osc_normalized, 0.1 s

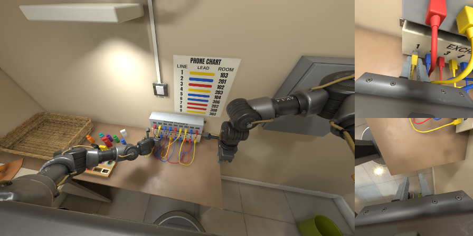R 418 -161 1026, 0 0 -100, 100 -5 0, 26. L 614 230 845, 77 -3 -64, -4 -100 0, 14. Base. Camera 131 10 1571, 69 9 -72, 12 -99 0

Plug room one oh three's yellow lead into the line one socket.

[0.000, 0.000, 0.000, 0.000, 0.000, 0.000, 0.52, 0.033, 0.001, 0.000, 0.000, 0.000, 0.000, 1.00, -0.001, 0.000, 0.001]
